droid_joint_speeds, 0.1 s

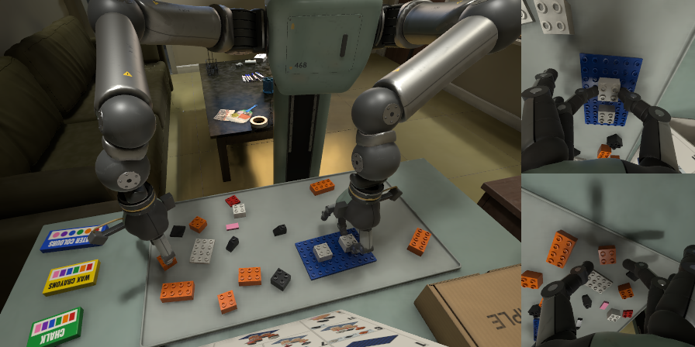R joints 114 43 -133 77 -71 22 -100, 592 -413 64, -3 -3 -100, -76 -64 5, 43, tips 0 -31 145, 23 102 129, 0 30 146, -23 98 133. L joints 105 3 -117 77 -68 21 -2, 576 5 44, -1 0 -100, 97 24 -1, 25, tips 0 23 144, 23 -79 145, 0 -20 146, -23 -78 145. Torso joints 628. Base. Camera 937 -195 560, -76 1 -65, 4 100 -3

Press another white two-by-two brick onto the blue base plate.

[0.00, 0.00, 0.00, 0.00, 0.00, 0.00, 0.00, 0.65, 0.000, 0.000, 0.000, 0.000, 0.000, 0.000, 0.000, 0.000, 0.000, 0.000, 0.000, 0.000, -0.02, 0.00, 0.00, 0.01, 0.02, -0.03, 0.01, 0.92, 0.000, 0.000, 0.000, 0.000, 0.000, 0.000, 0.000, 0.000, 0.000, 0.000, 0.000, 0.000, 0.000, 0.000, 0.000, 0.00]
